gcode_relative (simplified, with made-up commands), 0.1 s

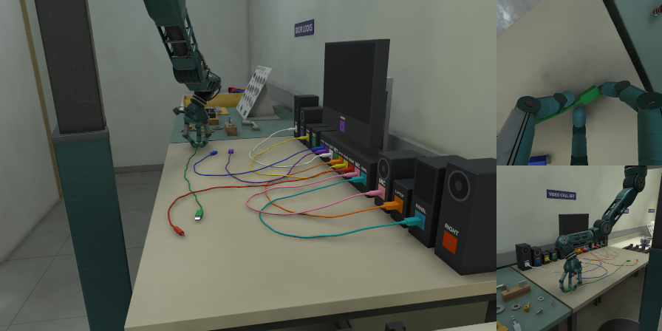R 264 434 867, 4 13 -99, 98 19 7, 33, tips 0 -16 152, 37 21 153, -14 8 152. Base. Camera -78 -922 1210, 36 88 -30, 92 -38 -3

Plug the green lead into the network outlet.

G91 G1 X0.1 Y1.2 Z-0.3 A-0.9 B0.4 C0.0 S33.7
